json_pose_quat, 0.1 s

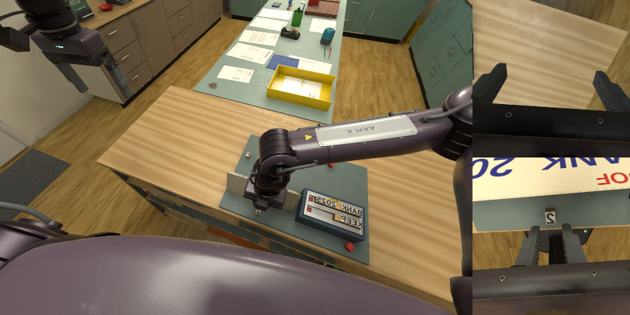R 330 -28 97, 0 0 -100, -14 -99 0, 27. L 432 398 397, 0 0 -100, 0 100 0, 110. Base. Camera 125 15 662, 55 10 -83, 19 -98 0
{"right": {"position": [0.330, -0.028, 0.097], "rotation": [0.000, -0.997, 0.072, -0.002], "gripper": 0.027}, "left": {"position": [0.432, 0.398, 0.397], "rotation": [0.001, -0.001, -1.000, 0.001], "gripper": 0.110}, "base": [0.000, 0.000, 0.000]}

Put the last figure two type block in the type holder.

{"right": {"position": [0.329, -0.027, 0.081], "rotation": [-0.002, -0.997, 0.076, 0.003]}, "left": {"position": [0.433, 0.399, 0.397], "rotation": [0.001, 0.000, -1.000, 0.001]}}
